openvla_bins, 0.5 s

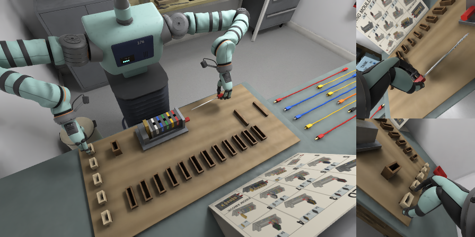R -338 99 651, 0 59 81, 45 72 -53, 35, tips 13 7 104, 13 72 105, 5 37 62. L 194 -104 794, -8 51 86, -45 -79 42, 11, tips 13 -26 104, 17 -50 105, 3 -50 105. Camera 646, -1 -59 -81

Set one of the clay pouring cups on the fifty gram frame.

128 128 128 128 128 128 111 128 128 128 128 128 128 128 128 128 113 135 124 126 128 134 0 128 128 128 128 128 128 128 128 128
